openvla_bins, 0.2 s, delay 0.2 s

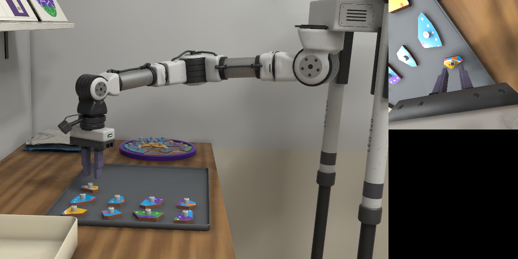R -267 112 1347, -4 98 20, -89 -13 45, 26. Base. Camera 1184, 4 -98 -20

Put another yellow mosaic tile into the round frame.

128 128 128 128 128 128 59 128 128 128
